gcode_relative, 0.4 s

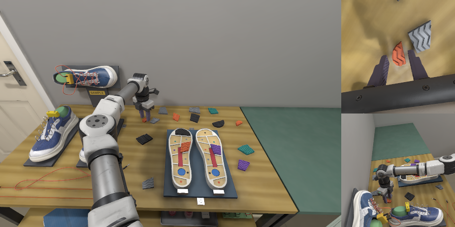R 905 -169 823, 0 0 -100, -88 -47 0, 38. Base. Camera 249 -35 1367, 72 -32 -62, -40 -91 0

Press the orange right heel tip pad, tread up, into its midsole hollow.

G91 G1 X-0.1 Y-0.5 Z-4.0 A0.0 B0.0 C0.0 S13.7
